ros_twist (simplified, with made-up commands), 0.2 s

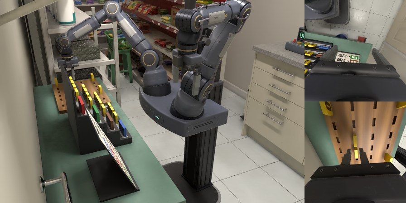R 458 -472 107, -1 0 -100, -99 10 1, 26. L 241 360 331, 0 0 -100, 0 100 0, 110. Base. Camera 788 1098 724, -44 -78 -45, -87 49 0

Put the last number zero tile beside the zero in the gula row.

right_twist: {linear: {x: 0.095, y: -0.216, z: -0.003}, angular: {x: 0.00, y: 0.00, z: 0.00}}
right_gripper: {position: 0.026}
left_twist: {linear: {x: 0.001, y: -0.002, z: 0.001}, angular: {x: 0.00, y: 0.00, z: 0.00}}
left_gripper: {position: 0.110}
cmd_vel: {linear: {x: 0.000, y: 0.000}, angular: {z: 0.00}}
